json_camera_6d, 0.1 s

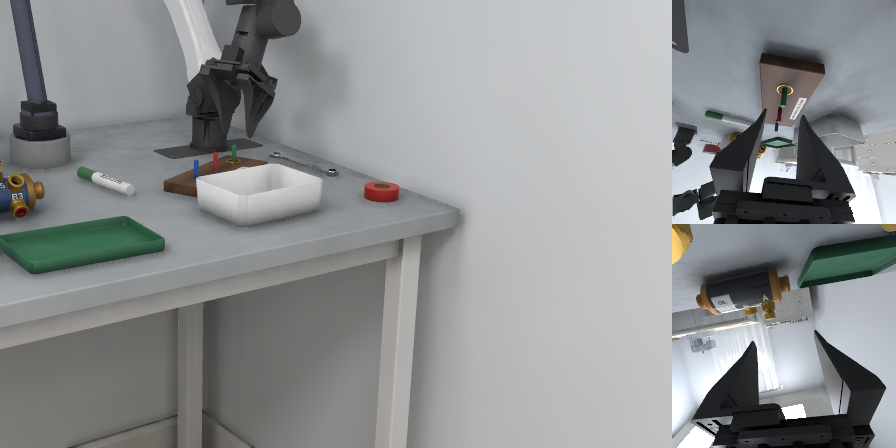R -510 -77 1430, 62 64 -45, 70 -19 69, 75. L -163 -159 1881, -26 95 -18, 89 16 -42, 44. Camera 506, 5 -95 -31
{"right": {"position": [-0.510, -0.077, 1.430], "rotation": [-0.353, 0.745, 0.566, 0.699, -0.192, 0.689], "gripper": 0.075}, "left": {"position": [-0.163, -0.159, 1.881], "rotation": [0.372, 0.269, 0.888, 0.891, 0.163, -0.423], "gripper": 0.044}}

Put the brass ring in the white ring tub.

{"right": {"position": [-0.510, -0.077, 1.430], "rotation": [-0.353, 0.745, 0.566, 0.699, -0.192, 0.689], "gripper": 0.075}, "left": {"position": [-0.165, -0.151, 1.879], "rotation": [0.377, 0.272, 0.885, 0.891, 0.156, -0.427], "gripper": 0.039}}
